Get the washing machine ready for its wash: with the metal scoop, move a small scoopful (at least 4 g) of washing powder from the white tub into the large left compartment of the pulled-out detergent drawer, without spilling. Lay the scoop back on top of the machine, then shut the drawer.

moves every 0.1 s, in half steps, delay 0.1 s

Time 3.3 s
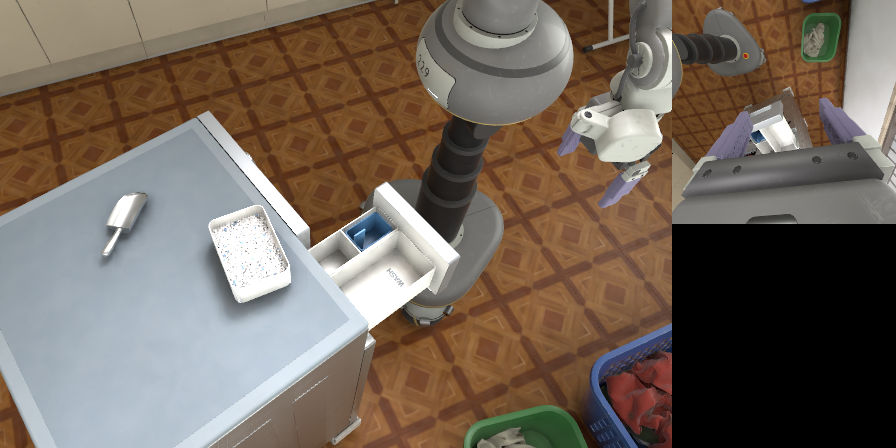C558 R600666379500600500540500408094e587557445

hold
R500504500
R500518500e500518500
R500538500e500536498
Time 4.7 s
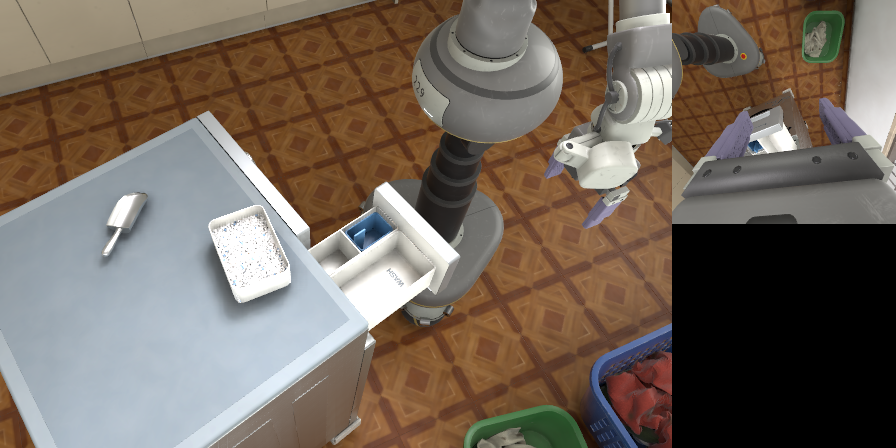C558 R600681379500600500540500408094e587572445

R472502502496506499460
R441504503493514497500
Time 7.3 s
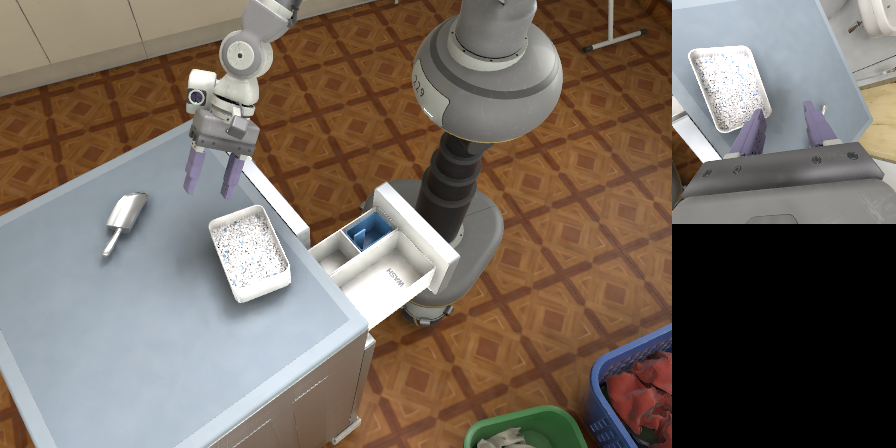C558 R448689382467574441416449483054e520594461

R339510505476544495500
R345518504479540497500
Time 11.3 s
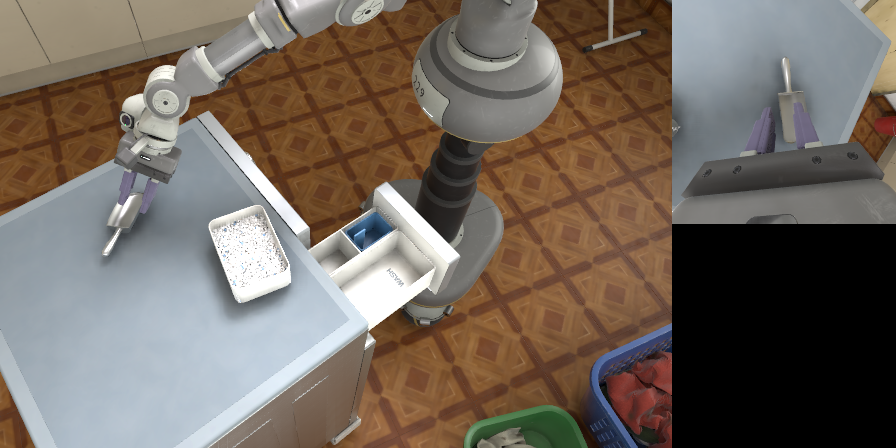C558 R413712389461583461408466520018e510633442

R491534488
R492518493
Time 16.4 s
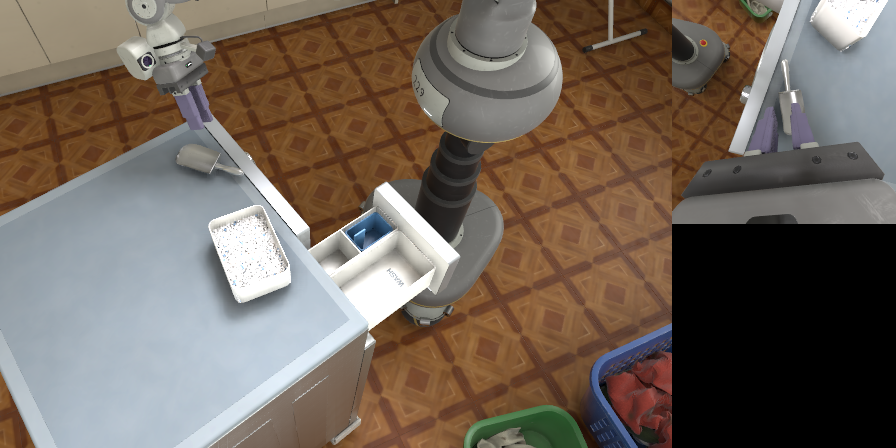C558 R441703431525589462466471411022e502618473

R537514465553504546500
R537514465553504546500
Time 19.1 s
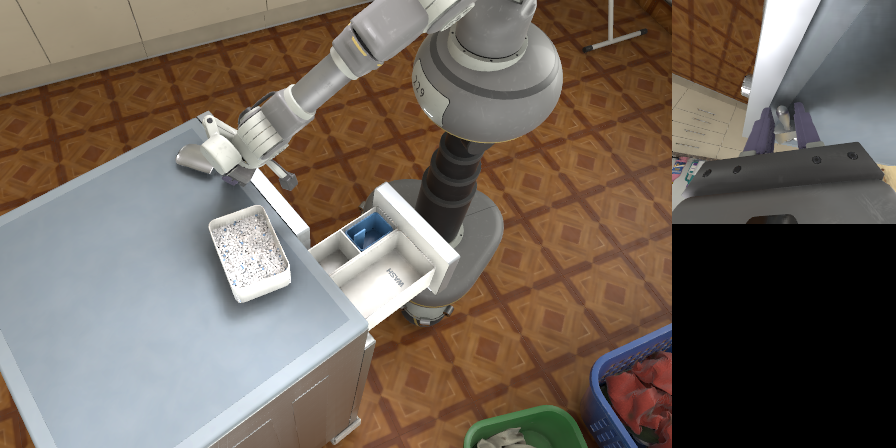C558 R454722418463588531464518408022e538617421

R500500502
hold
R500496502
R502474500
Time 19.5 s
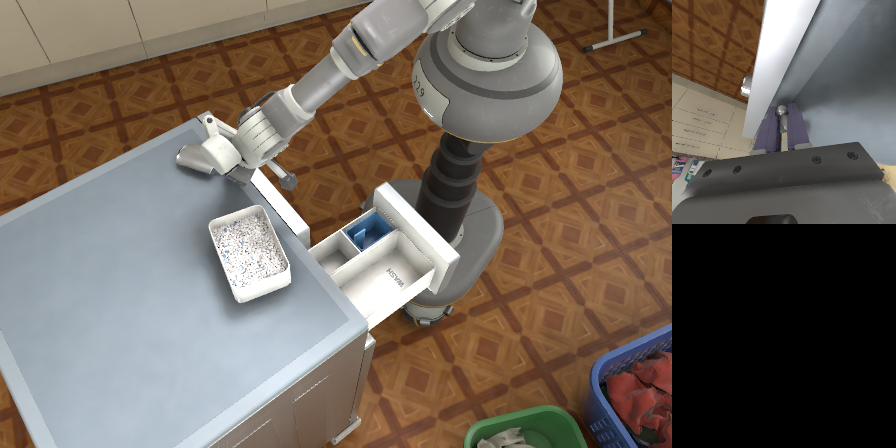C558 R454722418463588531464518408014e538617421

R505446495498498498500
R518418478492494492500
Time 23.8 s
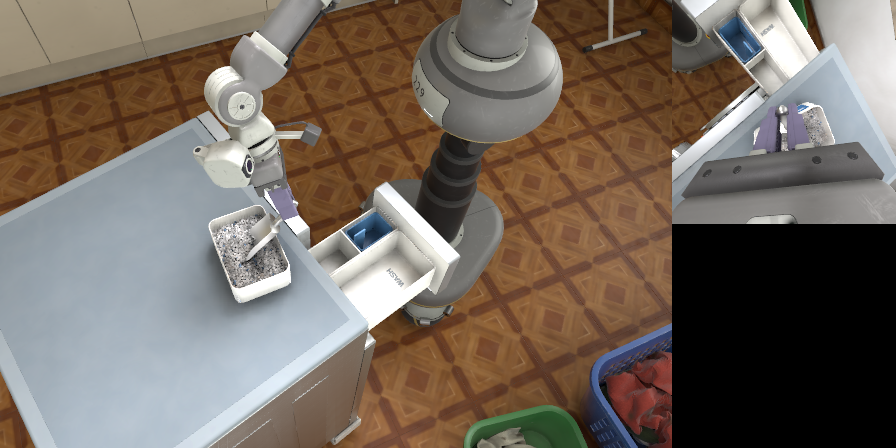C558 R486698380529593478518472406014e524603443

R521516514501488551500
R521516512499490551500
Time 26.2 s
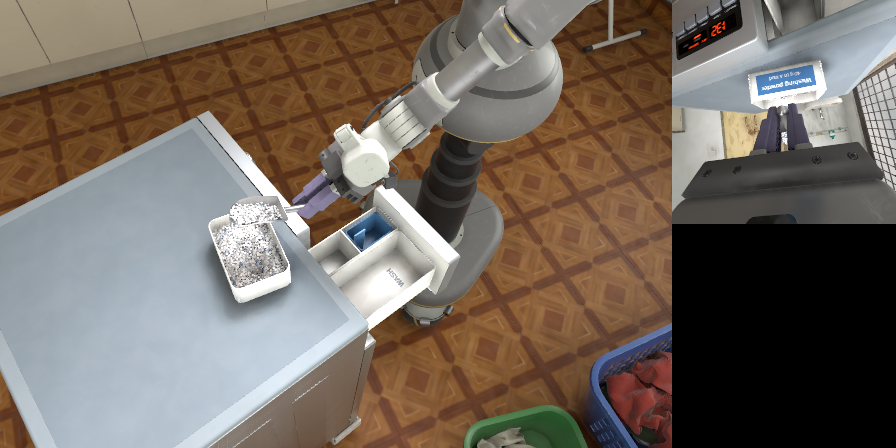C558 R490700382427559464543499410014e584599416

hold
R527502502502502500500
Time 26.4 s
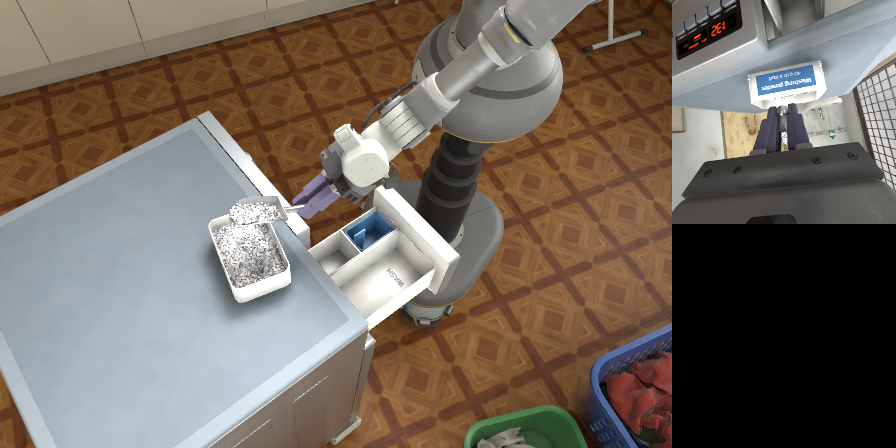C558 R490700382427559464543499410014e584599416

R556506504506504499500
R593510506510506500500
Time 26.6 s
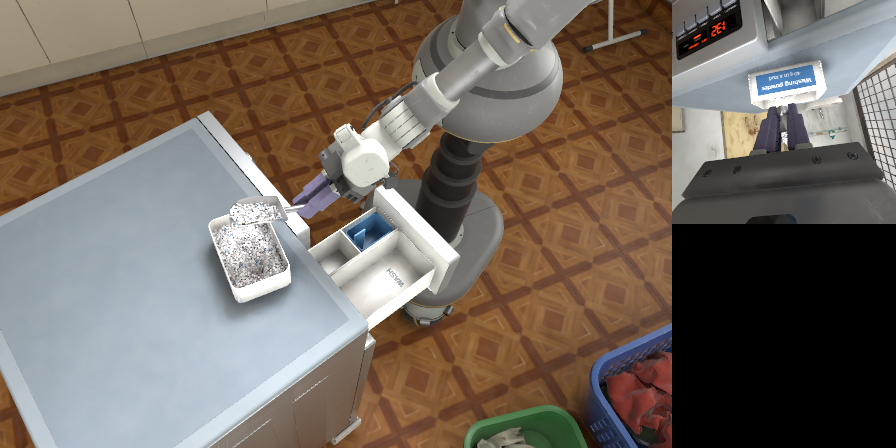C558 R490700382427559464543499410014e584599415

R616510505512506499500
R628512506514506499500
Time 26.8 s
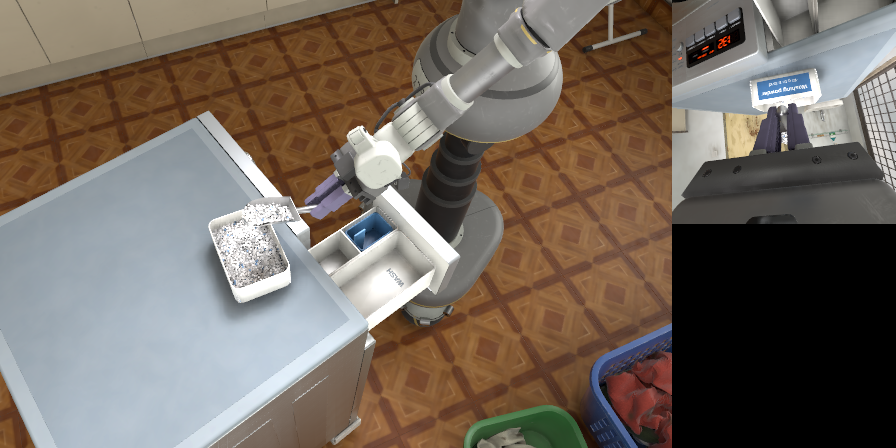C558 R497701383427560467542500409014e592600415

R633512507514508499500
R635514509514508499500
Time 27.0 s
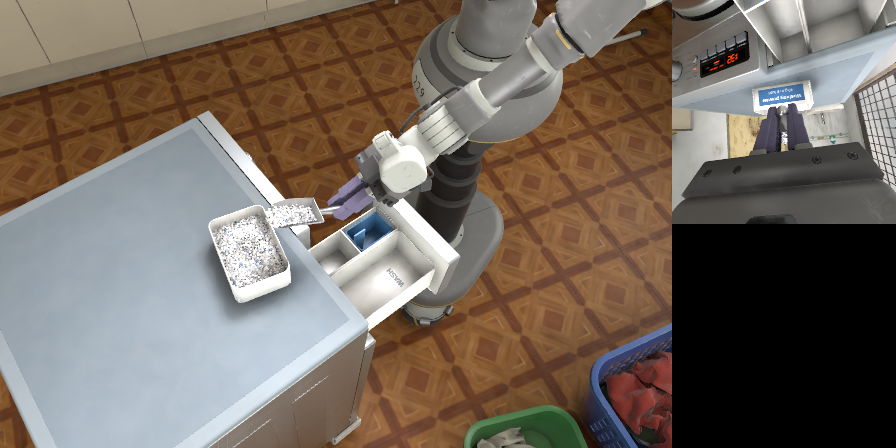C558 R508702383427562470540504409014e604602416

R637514508514508499500
R637514506516508497500
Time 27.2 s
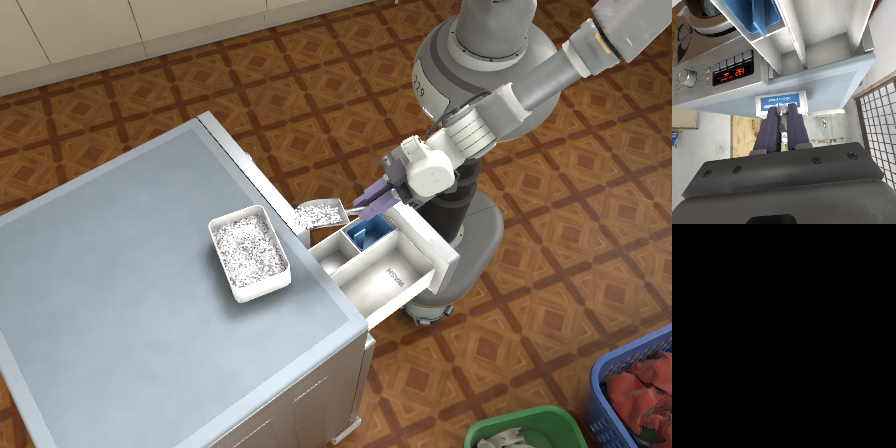C558 R519703384427563475538507408014e618606418

R634514505519508494500
R618518505529506483500e596546552
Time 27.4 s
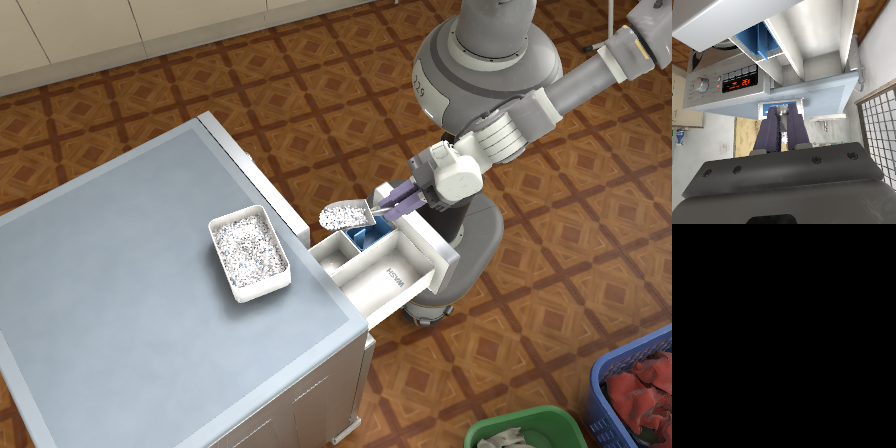C558 R530705385427565479536511408014e632612423

R595520505538506475500
R561518505542504466500
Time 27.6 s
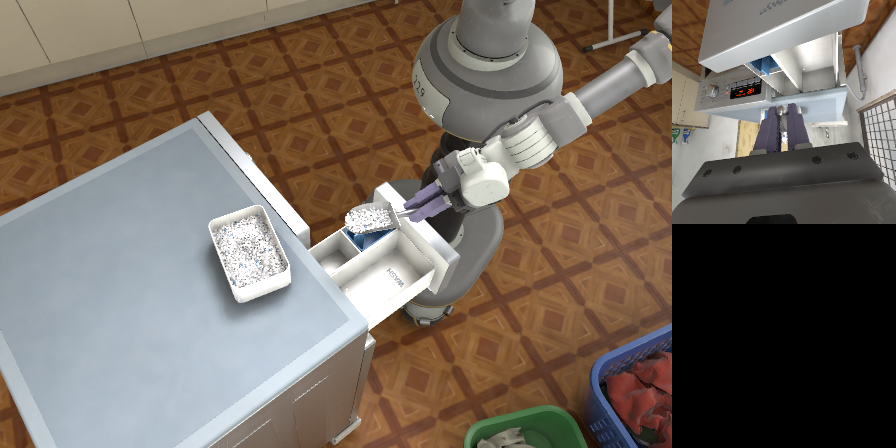C558 R541706385429569485535516408014e643618429

R531516503545504461500
R513512501544502459500
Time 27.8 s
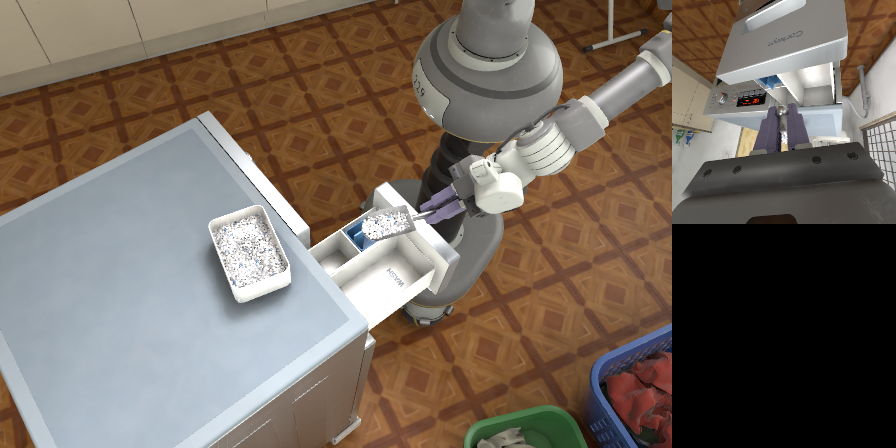C558 R548708386435576494535524410014e644617430

R504510501544502459500
R500506500546500465500
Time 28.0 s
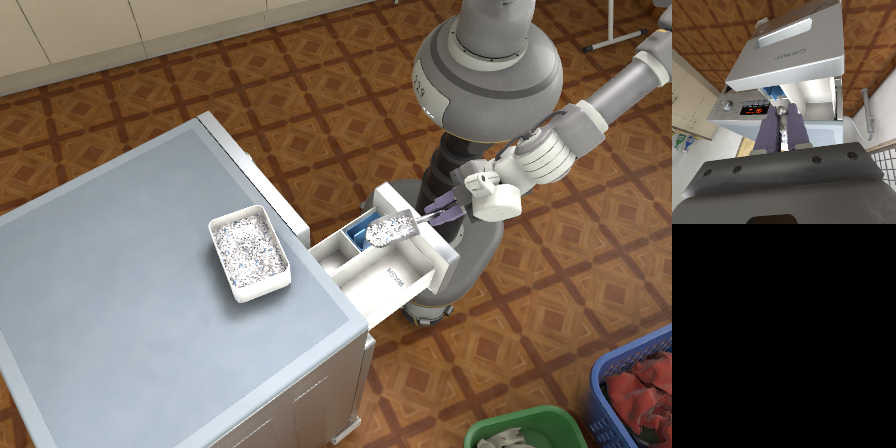C558 R550709386444583505538531413014e637613426

R498504500549496471500
R494504499552490478500
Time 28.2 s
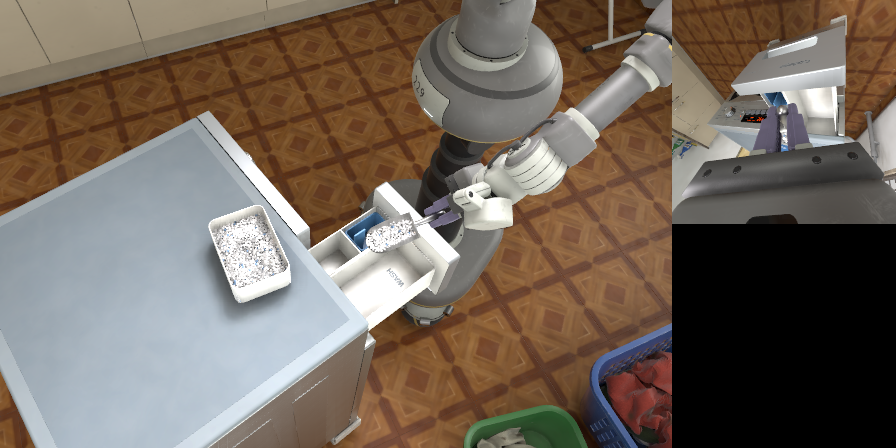C558 R550710386453587516541538417014e630612422

R489502498554486484500
R489500496555484488500
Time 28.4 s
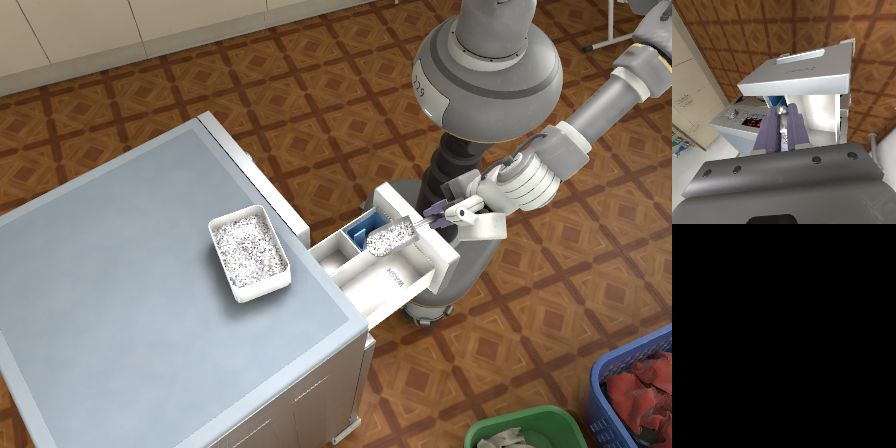C558 R550710386459587529546547425014e625613418

R489500494555484490500
R489500496556482494500
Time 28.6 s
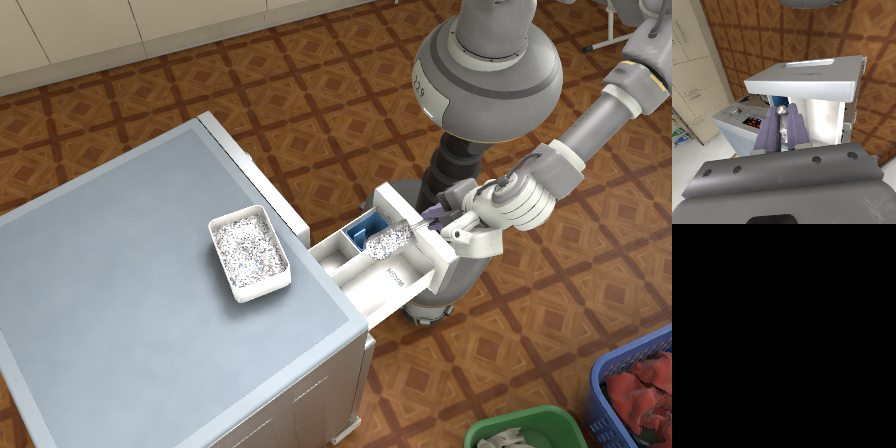C558 R549711386461583540552556436014e621617414

R489500496554480496500e478574466
R489498498554478502500
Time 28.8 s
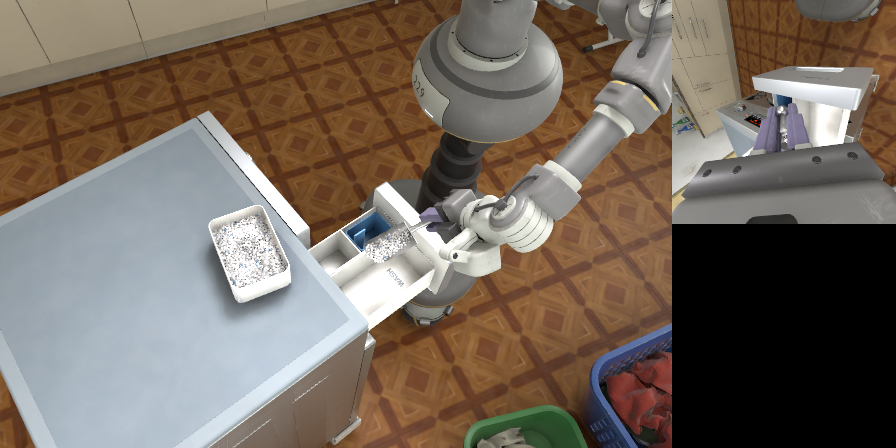C558 R548711385460576551556564448014e618623410

R492498500551476509500
R494500501550472513500
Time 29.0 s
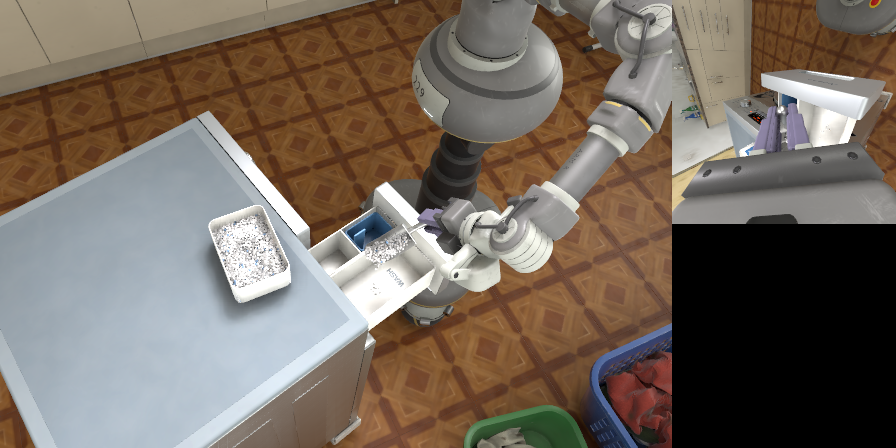C558 R547711385457567560559571463014e617629408

R498500500549470516500
R500500500547470518500
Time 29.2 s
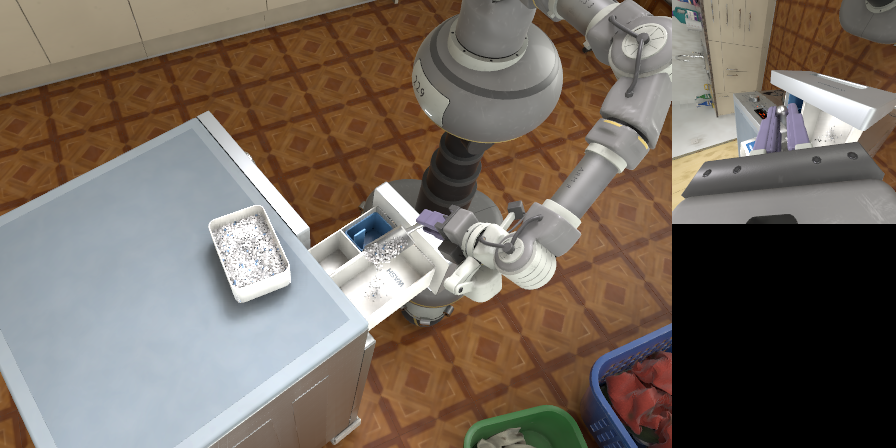C558 R546710385450556566559578478014e617635407

R500498500547470518500
R500500498547470518500
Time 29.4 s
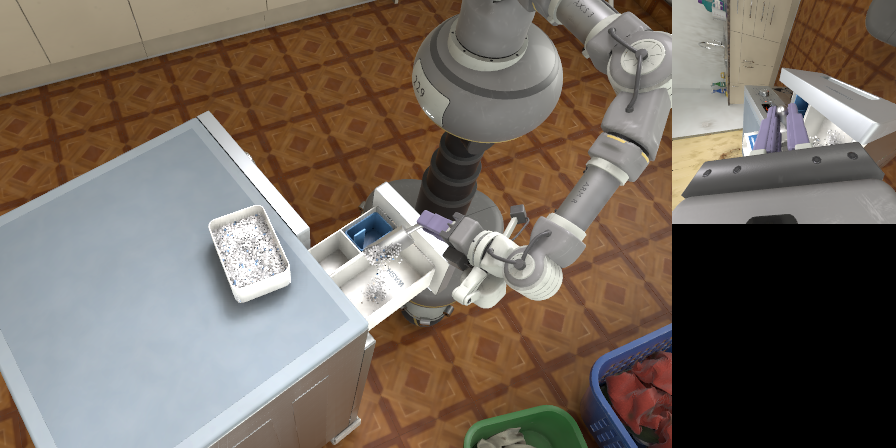C558 R546710385441544568556583495014e619641406

R500498498545470517500
R500500498540474514500
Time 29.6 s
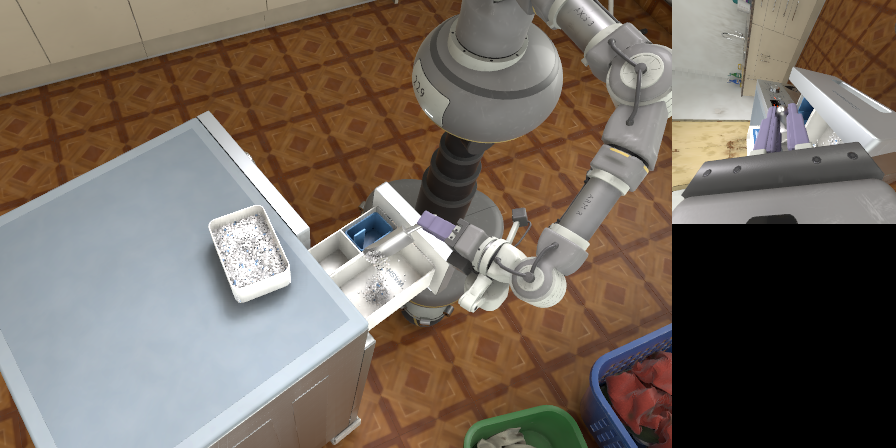C558 R546710385434532568552585511014e622647407

R500498498531480511500
R500500498520488508500
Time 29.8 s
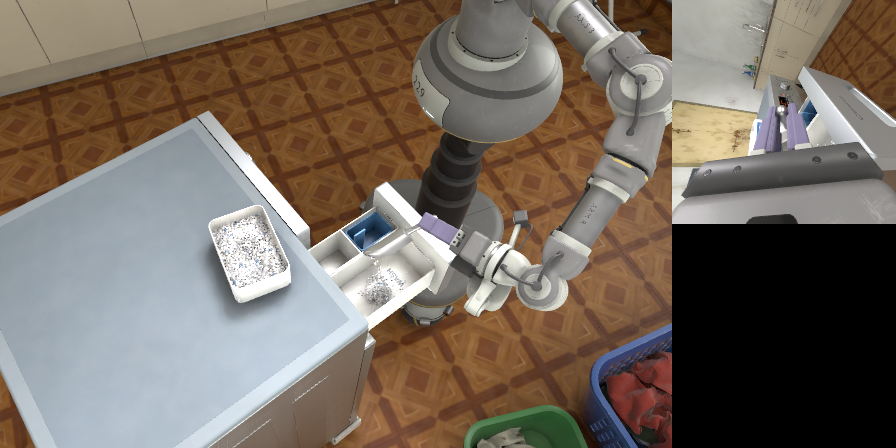C558 R546710385427520565546585526014e624652408

hold
hold
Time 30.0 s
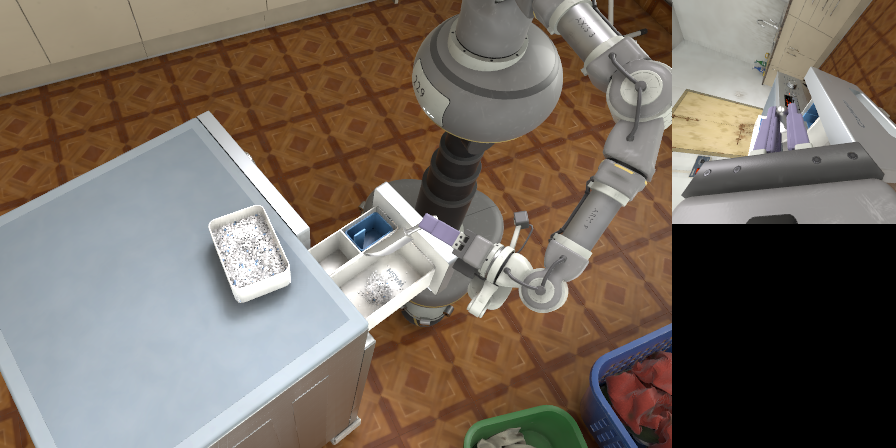C558 R546710384423513563543584534014e625655408

hold
hold
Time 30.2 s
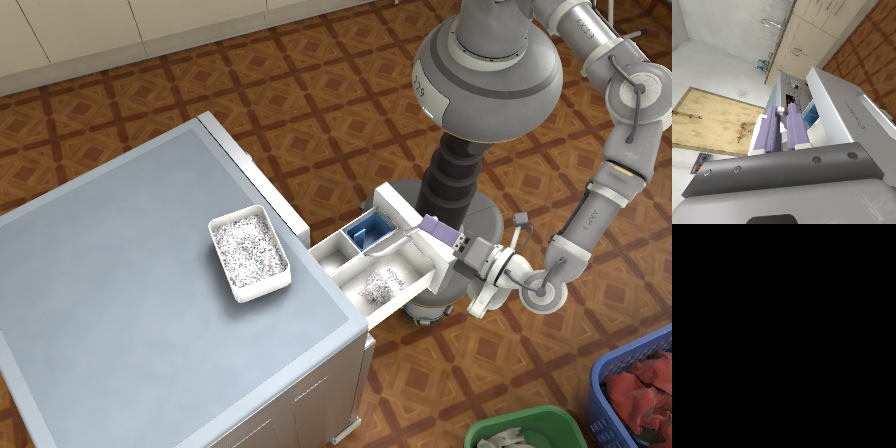C558 R546711384423512563542584535014e625656408

R500484502487506499500
R503468503475512497500e504458501
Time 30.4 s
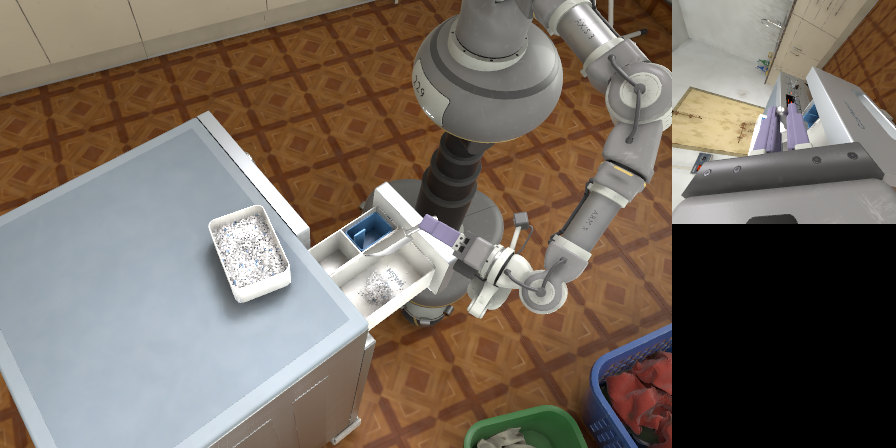C558 R546711384423512563542584535014e625656408

R505450505460520497500
R507440505450526495500
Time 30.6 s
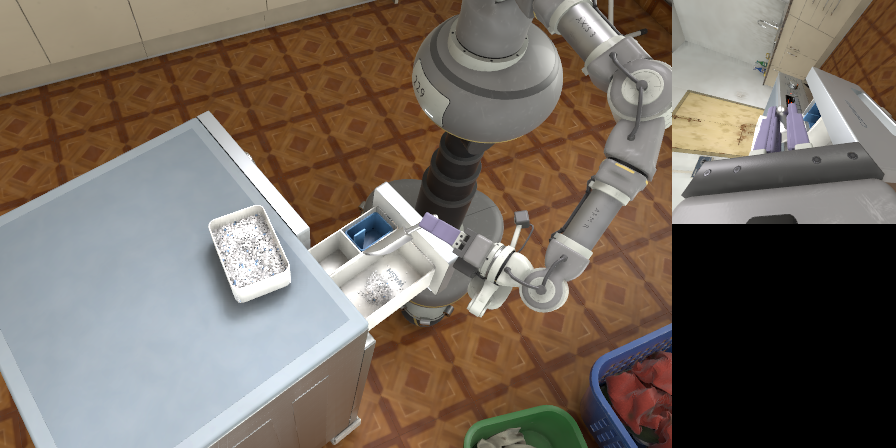C558 R546709384425516564543585530014e625653408

R502436500443528492500
R488442490439528491500
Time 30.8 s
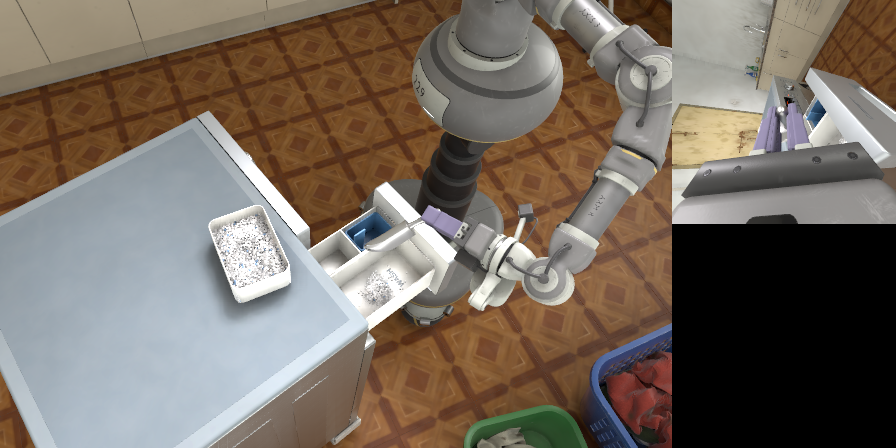C558 R547704385429526566546588515014e626646409

R457466471434520490500
R426492451432514490500
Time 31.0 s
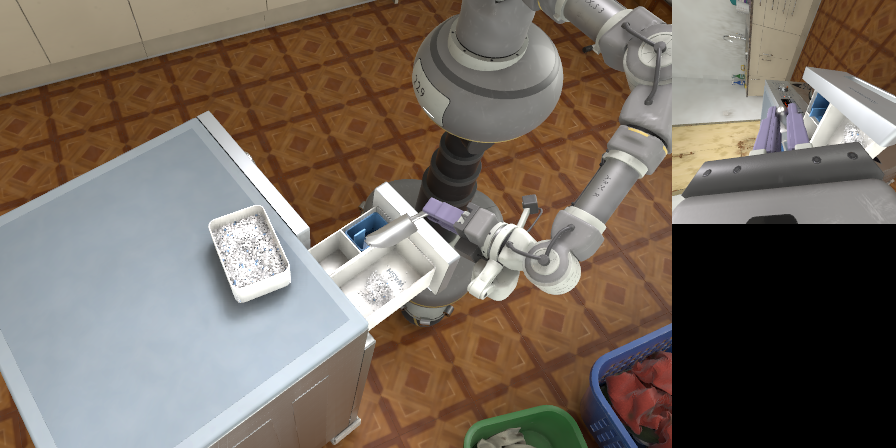C558 R546699384436539566549587495014e624637409

R399516432432506489500e431456485
R384530419430500489500
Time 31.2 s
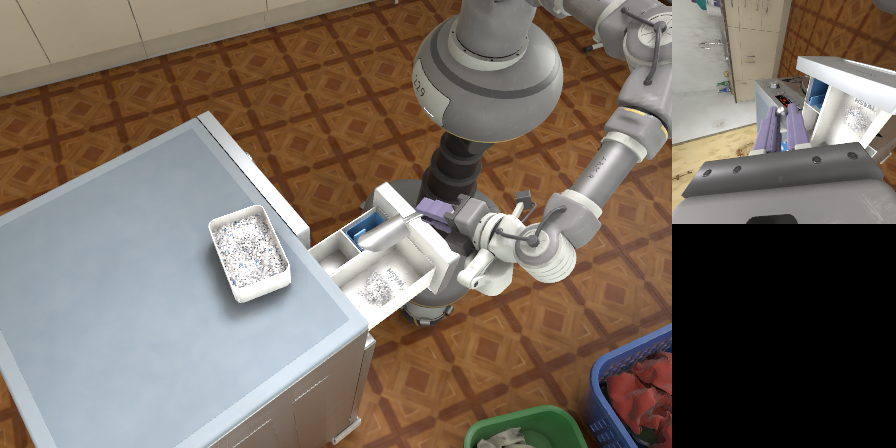C558 R541697381440553560550583476014e620630409

R377536415430498489500
R374536413428496489500
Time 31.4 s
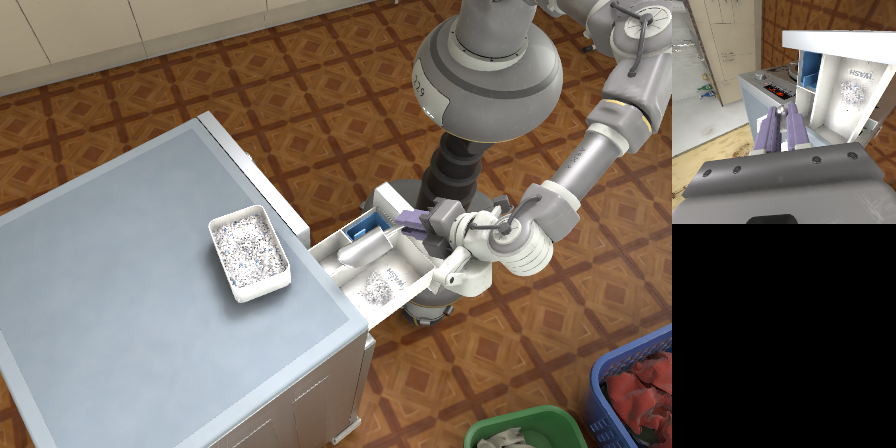C558 R532700375443566549553575460014e613628407

R374536411428496489500
R375534409428496489500
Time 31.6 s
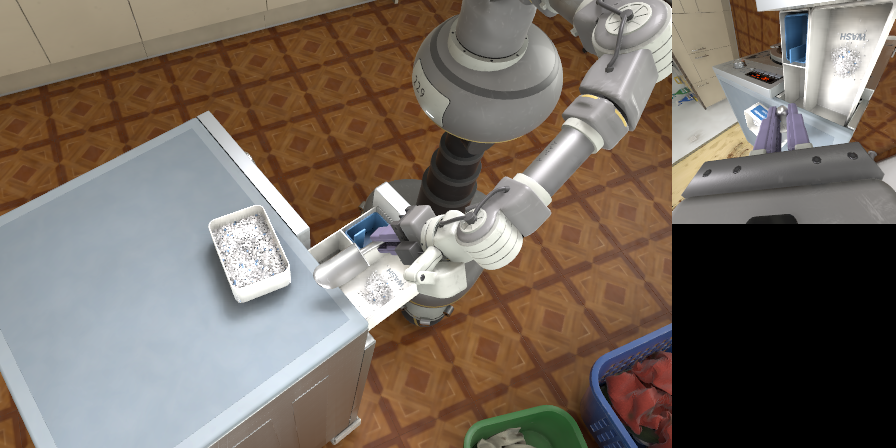C558 R522703367446576535555564446014e605625405

R375532409428496489500e383478497
R378532412430496489500e377486501
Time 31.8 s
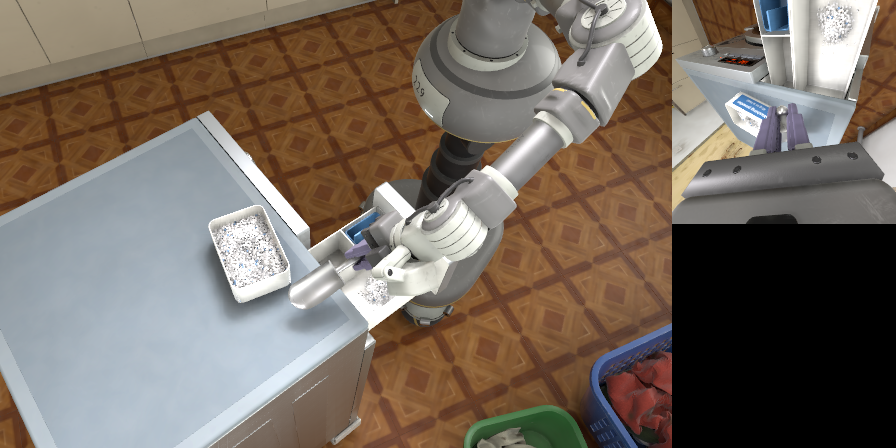C558 R511706360448583518557550435014e596623404

R398546428441496491500
R425562447457498493500
